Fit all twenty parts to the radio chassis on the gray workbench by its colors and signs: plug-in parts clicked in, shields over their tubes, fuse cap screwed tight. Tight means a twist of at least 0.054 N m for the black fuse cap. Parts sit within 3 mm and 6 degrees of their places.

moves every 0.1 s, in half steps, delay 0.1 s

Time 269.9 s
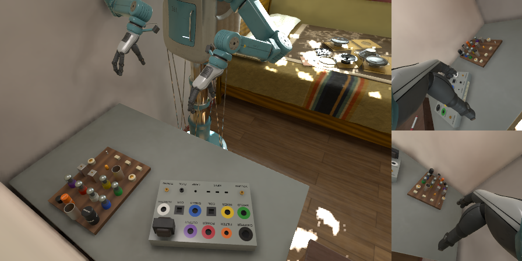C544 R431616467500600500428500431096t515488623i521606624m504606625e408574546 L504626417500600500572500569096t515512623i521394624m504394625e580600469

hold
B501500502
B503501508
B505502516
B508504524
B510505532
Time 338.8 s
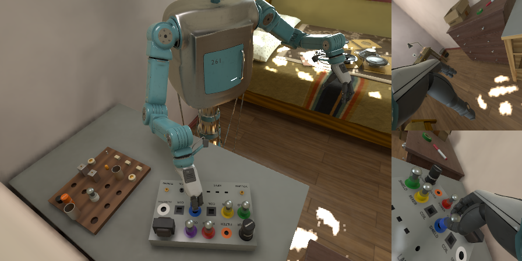C544 R495672344500600500524500403020t515528624i524563625m507564626e455648427 L655654461500600500454500589096t515512623i521394624m504394625e629625551

Rt503526491i498488496
hold
hold
R498508499
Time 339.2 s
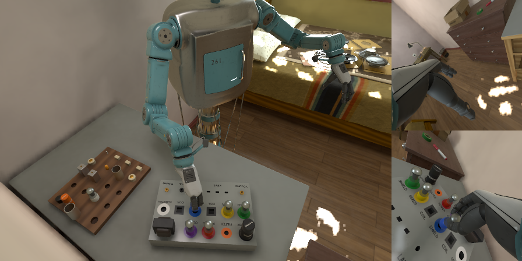C544 R495672344500600500524500403020t515528624i524563625m506564626e455648427 L655654461500600500454500589096t515512623i521394624m504394625e629625551

R498516496
R500524497
R500526500
R499530502
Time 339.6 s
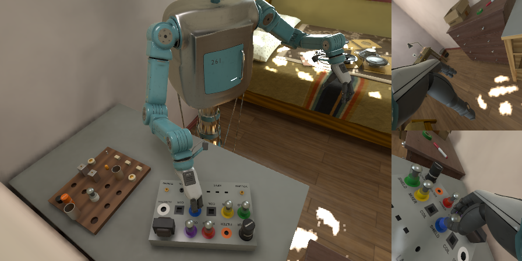C544 R494676344500600500524500403020t515528624i524563625m506564626e455648428 L655653461500600500454500589096t515512623i521394624m504394625e629625551

R498530503
R498532506t502528489i498488496m499484493
R496540505t502532487i497486495m499483492
R496542505t504535485i497484494m499481491
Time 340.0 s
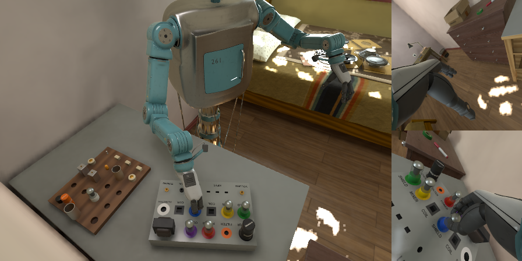C544 R495678344501600498524498403019t515529624i524562625m506564625e455649429 L655653462500600500454500589096t515512623i521394624m504394625e629625551

Rt504536484i497483494
hold
hold
R496522502t502519494i499491497m500490496
R496508499t500500501i499500500m500499500
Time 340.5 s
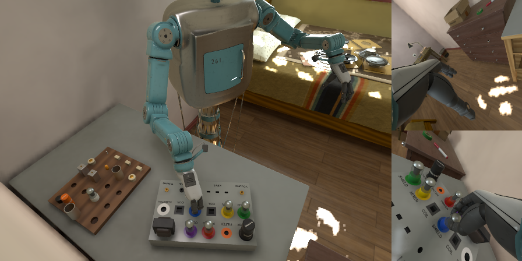C544 R495678344501600498524497403019t515529623i524562625m505564625e455649430 L655654462500600500454500589096t515512623i521394624m504394625e629626551

R497504498t500499500i500501500m500501500
Rt500499500i500502500
R497502500t500499499i500502500m500502500
R497496500i500502500m500503500
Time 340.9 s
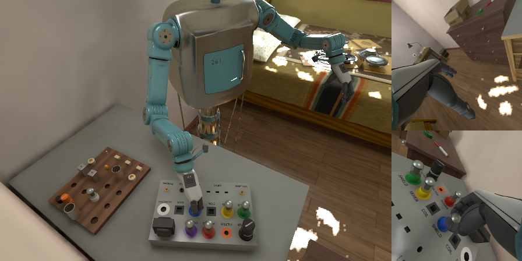C544 R494678344500600500524500403024t515526624i524564625m505565625e455649429 L655654461500600500454500589096t515512623i521394624m504394625e629626551

R498476499t500494500i499507500m500508500
R496454499t500495500i499508500m501507500
R477438500500506500500t500496501
R450438500500512500500i500502500m501501500
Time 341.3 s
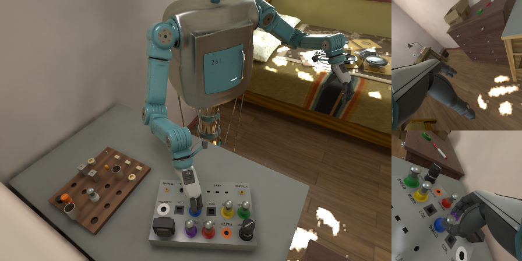C544 R493672344500600500524500403036t515521624i523572625m506572625e455648428 L655653461500600500454500589096t515512623i521394624m504394625e629625551

R413452499500518500500
R385472503502524501500
R370488506502530501500
R367496509500530500500
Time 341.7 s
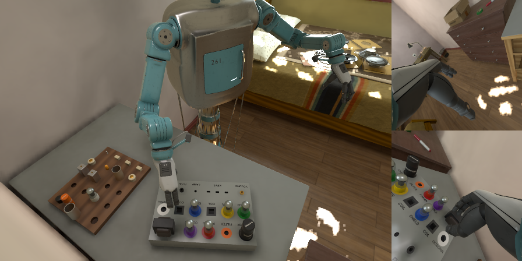C544 R474663344500600500509500400037t515520625i523573625m506573625e447646427 L655653461500600500454500589096t515512623i521394624m504394625e629625551

R368502515500530500500
R367504519500530500500
R369506523502530501500
R371506527502530501500
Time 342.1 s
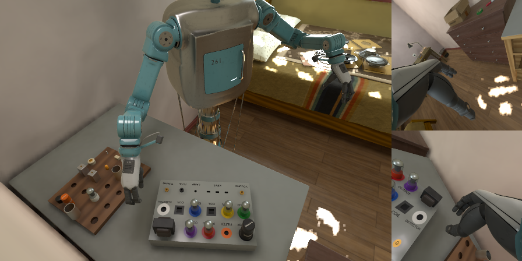C544 R442663348501600500484500401037t515520625i523573625m506573625e434645437 L655653461500600500454500589096t515512623i521394624m504394625e629625551

R372506533502532501500
R371506537500532500500
R373512541499530502500
R379520543500528503500
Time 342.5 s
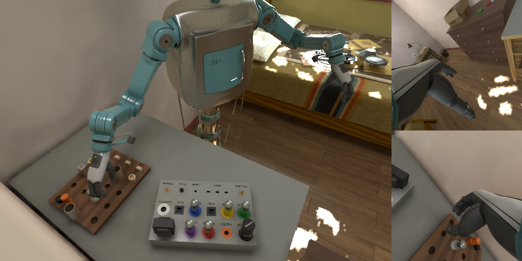C544 R419664355501600500465500406037t515520625i523573625m506573625e429645443 L655653461500600500454500589096t515512623i521394624m504394625e629626551

R393536541502526501500
R412548536502522501500
R446548524502514501500
R479538511
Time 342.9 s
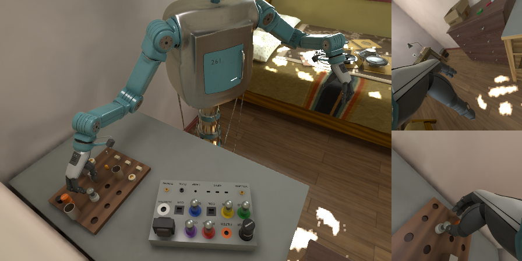C544 R398672363501600501449501414037t515520625i523573625m506573625e425645450 L655653461500600500454500589096t515512623i521394624m504394625e629626551

R496522502
R500510500
hold
hold
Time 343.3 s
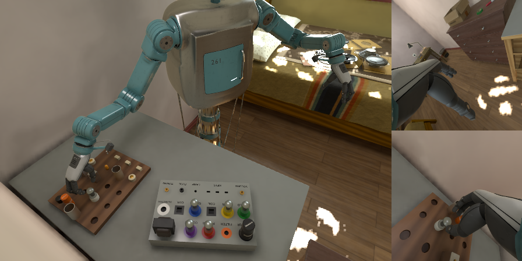C544 R396676364500600501448501414037t515520625i523573625m506573625e426646452 L655653461500600500454500589096t515512623i521394624m504394625e629625551

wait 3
R502528501
R503552500497500500500
R502550501
R500534500
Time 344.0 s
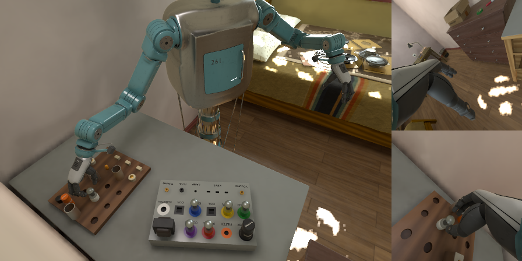C544 R396682364500600500448500414037t515520625i523573625m506573625e428647453 L655653461500600500454500589096t515512623i521394624m504394625e629625551

R500518500
hold
hold
hold
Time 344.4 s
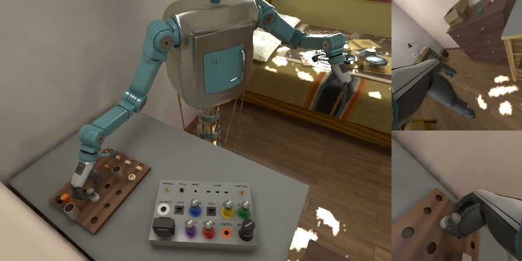C544 R397686364500600500448500414037t515520625i523573625m506573625e429648453 L655653461500600500454500589096t515512623i521394624m504394625e629625551

Rt500507500i500496500m500495500
Rt500512500i500490500m500489500
Rt500512500i500489500m500488500
Rt500505500i500493500m500495500
Rt500507498i500499499m500496498
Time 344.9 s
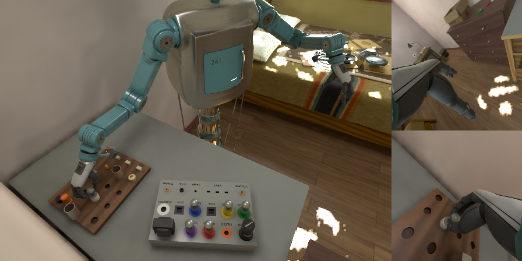C544 R397686364500600500448500414023t515527625i524564626m506565626e429648453 L655653461500600500454500589096t515512623i521394624m504394625e629625551

Rt502522492i499493497m500490495
Rt504535485i498486495m499484492
Rt504537483i497483494m499481491
R500488500t504536483i497482494m499480491
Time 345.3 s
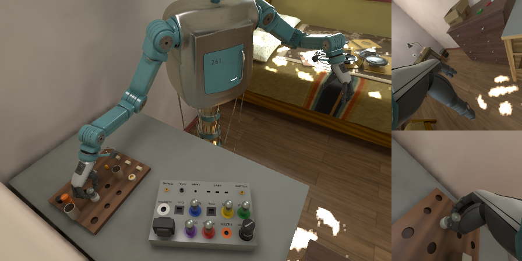C544 R397686364500600500448500414020t516530624i524565625m506566625e429648453 L655653461500600500454500589096t515512623i521394624m504394625e629625551

R500466500
R516444492500498500500
R543432480500490500500
R574436466500484500500
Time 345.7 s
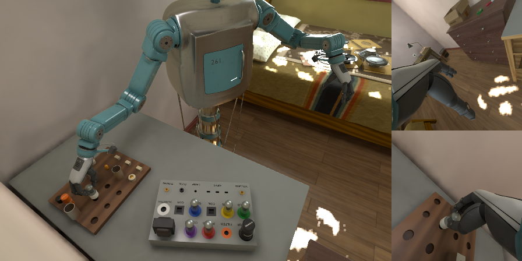C544 R401676362500600499451500413019t516531624i524565625m506566626e428647451 L655653461500600500454500589096t515512623i521394624m504394625e629625551

R599448460500478500500
R613460458500474500500
R622470459500472500500t502535484
R625476465501472498500
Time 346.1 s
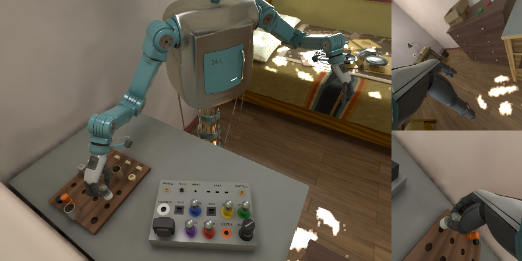C544 R423667353500600500467500406019t516531624i524565625m506566626e431647443 L655653461500600500454500589096t515512623i521394624m504394625e629625551

R627478469501474498500
R628482474500474500500
R629490480498472499500t502534485
R619506485500474497500
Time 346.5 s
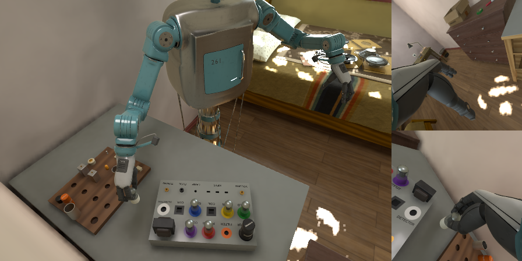C544 R447664348499600500483500401019t516531624i524565625m506566626e436647437 L655653461500600500454500589096t515512623i521394624m504394625e629625551

R604524492501478498500
R574536496500484500500
R535536497498492499500
R510530500
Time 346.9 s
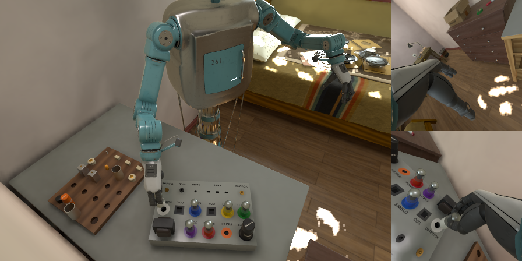C544 R466669347499600500497500400020t516531624i524565625m506565626e444648433 L655654461500600500454500589096t515512623i521394624m504394625e629625551

R500516500t502533485i498483494m499481491
R499506502
hold
R500500500
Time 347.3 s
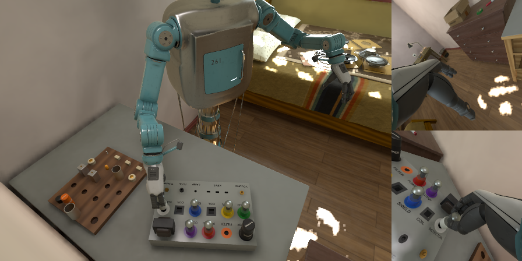C544 R466672347500600500498500400019t516531624i525565625m506566626e444649435 L655653461500600500454500589096t515512623i521394624m504394625e629625551

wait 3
R498508499
R497516498
R498524499
R500528500
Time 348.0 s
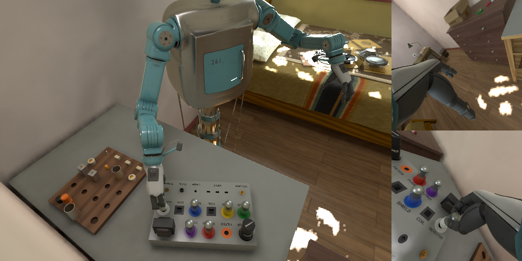C544 R466674346500600500498500400019t516531624i525565625m506566626e444649435 L655654461500600500454500589096t515512623i521394624m504394625e629625551

R500530503
R500528503
R499532504
R499540504t502535484i497483494
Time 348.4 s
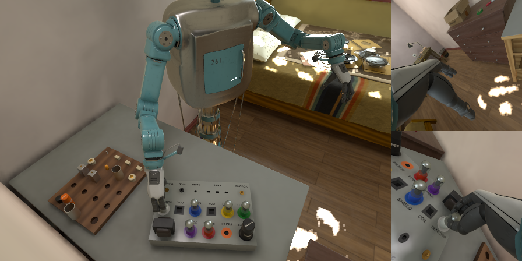C544 R466678346500600499498499400019t516530624i524564625m506565625e445650437 L655653462500600500454500589096t515512623i521394624m504394625e629625551

R499540504t504537483
hold
hold
R499522502t502520494i498491498m500490497
R498508499t499500500i500499500m500499500
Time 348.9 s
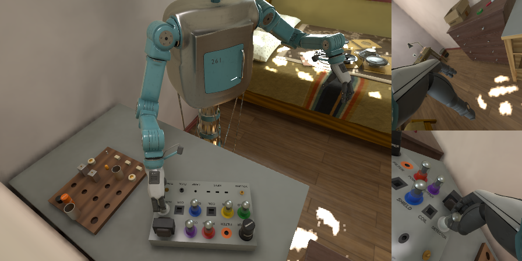C544 R466678346501600497497497400019t516530624i524563625m506565624e445651438 L655654462500600500454500589096t515512623i521394624m504394625e629625551

R500506497t500499500i500501500m500501500
R500504500t500499500i500502500m500502500
Rt500500499i500503500m500502500
R500494500t500499500i500503500m500503500
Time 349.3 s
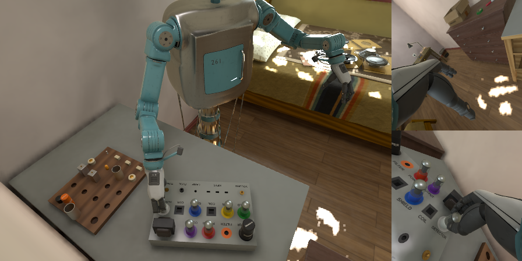C544 R466678346500600500498500400024t515527624i524565625m506566625e445650437 L655654461500600500454500589096t515512623i521394624m504394625e629626551

R498474499t500493500i500507500m500507500
R496450499m500507500
R473436502500506500500t500495500i499504500m500503500
R444436508500512500500t500499500
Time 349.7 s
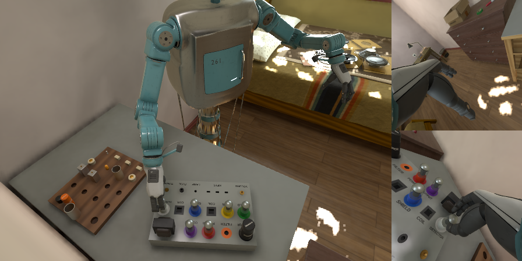C544 R466673346500600500498500400035t515522624i524572625m506573625e444649435 L655653461500600500454500589096t515512623i521394624m504394625e629625551

R406454511500518500500
R377476517502524501500
R363492518502528501500
R361502517500530500500
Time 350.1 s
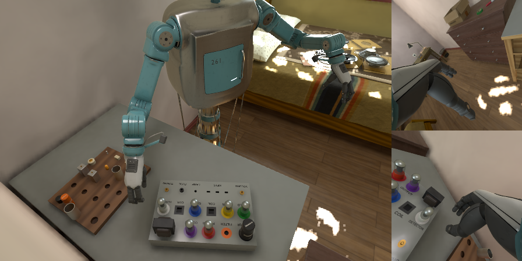C544 R448663348500600500485500401037t515521624i524573625m506573625e437647436 L655653461500600500454500589096t515512623i521394624m504394625e629625551

R364508517500530500500
R361508517502528501500
R361508517502528501500
R363510518500528500500
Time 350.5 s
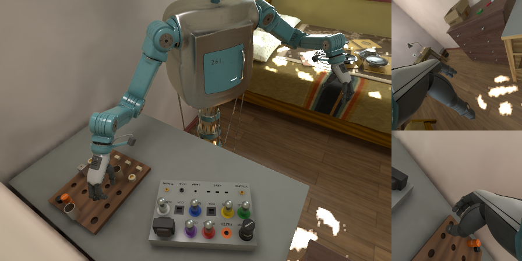C544 R419664352501600500465501406037t515521624i524573625m506573625e429644441 L655653461500600500454500589096t515512623i521394624m504394625e629625551

R363514518499528502500
R365522518500528503500
R378536515500526503500
R396550514500522503500
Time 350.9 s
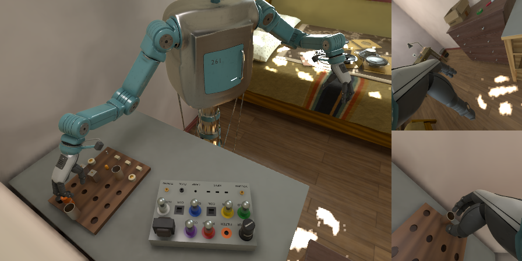C544 R390667356501600500446501416037t515521624i524573625m506573625e423641442 L655653461500600500454500589096t515512623i521394624m504394625e629626551

R436550509500514503500
R473542502
R496526499
R501514498500500500500
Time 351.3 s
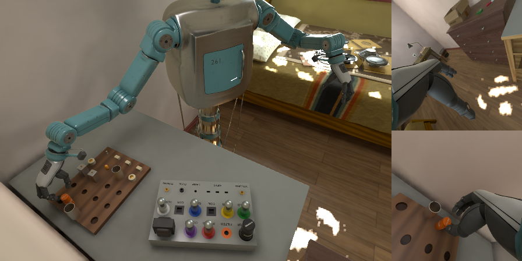C544 R375677358500600500438501422037t515521624i524573625m506573625e421639441 L655653461500600500454500589096t515512623i521394624m504394625e629626551

hold
hold
hold
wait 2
R500520500
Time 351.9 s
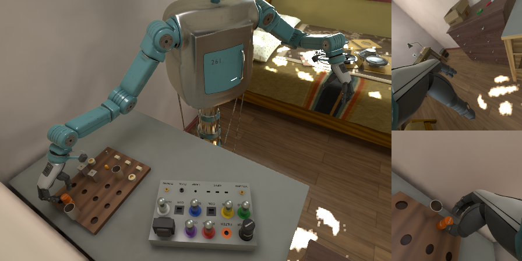C544 R375678358500600500438501422037t515521624i524573625m506573625e421639441 L655653461500600500454500589096t515512623i521394624m504394625e629625551

R499538502
R499538502
R500526500499500502500
R502514501
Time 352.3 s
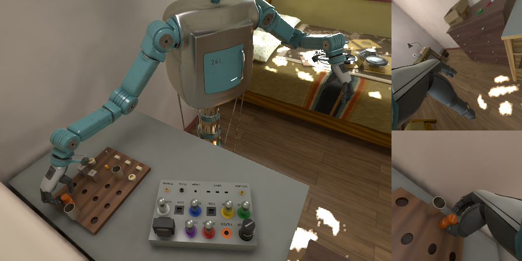C544 R374684358500600501438501422037t515521624i524573625m506573625e422640441 L655653461500600500454500589096t515512623i521394624m504394625e629625551

R502506501
hold
hold
Rt500505500i500495500m500495500
Rt500511500i500490500m500490500
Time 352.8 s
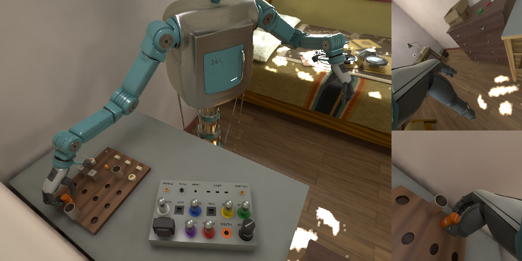C544 R375686358500600500438500422036t515521624i524573625m506573625e423640441 L655653461500600500454500589096t515512623i521394624m504394625e629625551

Rt500511500i500489500m500489500
Rt500503500i500499500m500499500
Rt501514495i499496498m500495497
Rt503528489i498489496m500489494
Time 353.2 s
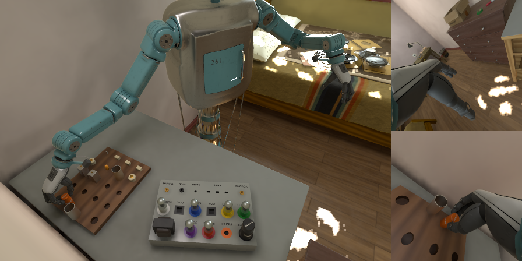C544 R375686358500600500438500422023t515528625i524565625m506566625e423640441 L655653461500600500454500589096t515512623i521394624m504394625e629625551

Rt504534484i498483494m499484492
Rt503531486m499483493
R500486500t503532485i497481493m499481492
R500464500
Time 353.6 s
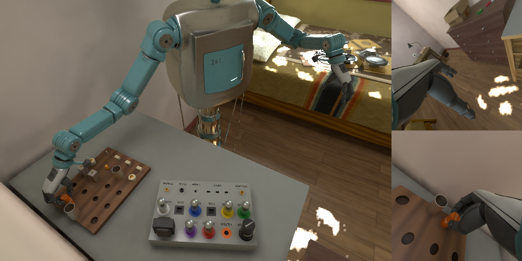C544 R375686358500600500438500422018t516532623i524565625m505565625e423640441 L655653461500600500454500589096t515512623i521394624m504394625e629625551

R515440497500498500500
R543422490500492500500
R573418483500486500500
R601430476501480498500
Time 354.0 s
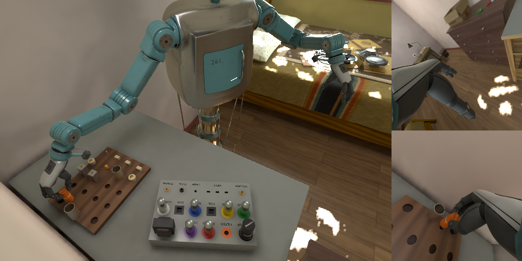C544 R380672356499600500441500420018t516532623i523565625m505565625e422640442 L655653461500600500454500589096t515512623i521394624m504394625e629625551

R616446473501476498500
R625458472501474498500
R627466471500474500500
R629472470500472500500
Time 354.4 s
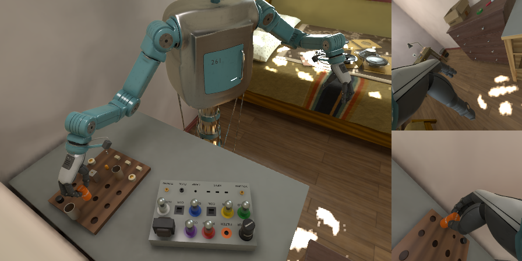C544 R405661351500600500455500411018t516532623i523565625m505565625e425641439 L655653461500600500454500589096t515512623i521394624m504394625e629625551

R629476470500472497500
R629478470500474497500
R629478470501474498500
R629476470500472500500
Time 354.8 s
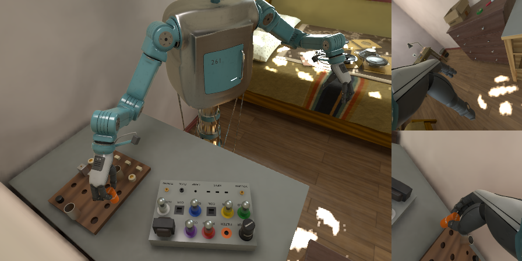C544 R432656345500600500473500404018t516532623i523565625m505565625e431642433 L655653461500600500454500589096t515512623i521394624m504394625e629625551

R629478470500472500500
R629478470500474497500
R627482471500474497500
R627484471498474499500t502532486
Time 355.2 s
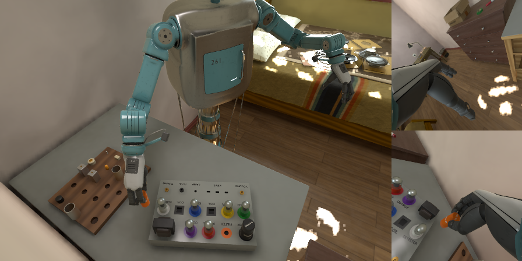C544 R459652339500600500493500400018t516532623i523565625m505565625e440640423 L655653461500600500454500589096t515512623i521394624m504394625e629625551

R629488470500472500500
R629494470500472500500
R629500470498472499500
R629508470500474497500
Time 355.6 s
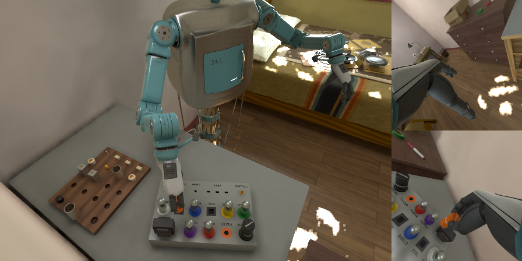C544 R486650332499600500513501401018t515532624i523564625m505565625e453637414 L655653461500600500454500589096t515512623i521394624m504394625e629625551

R626522470500474497500
R621538474498476499500
R603560478498480499500
R573582483498484499500
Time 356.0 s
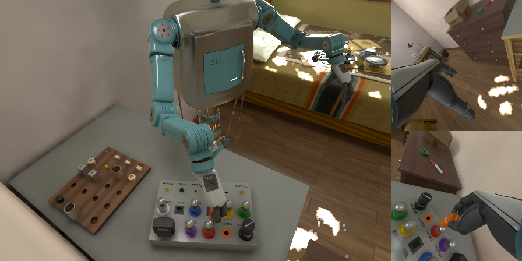C544 R512656327500600500530500405018t515532624i523564625m505565625e468633408 L655654461500600500454500589096t515512623i521394624m504394625e629625551

R543582490500490500500
R515562497
R503536500
R499518502498500499500
